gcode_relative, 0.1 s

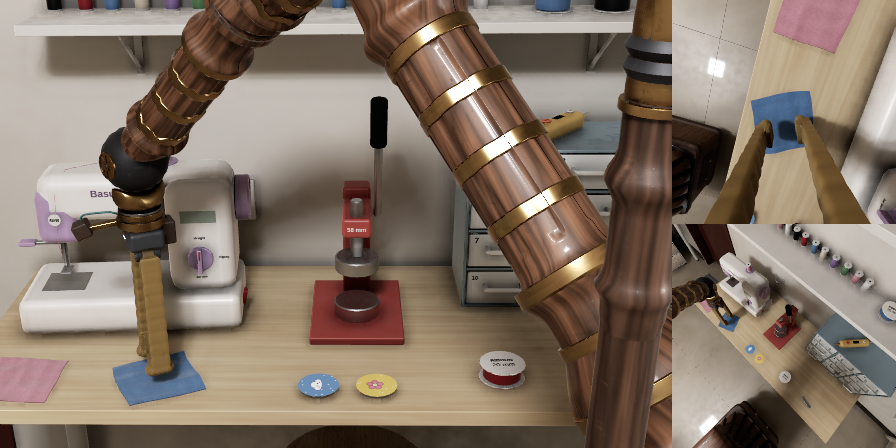R 666 657 48, 0 0 -100, 91 42 0, 40. Camera -528 343 771, 92 2 -39, 2 -100 -1

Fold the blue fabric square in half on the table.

G91 G1 X-0.4 Y0.4 Z-8.8
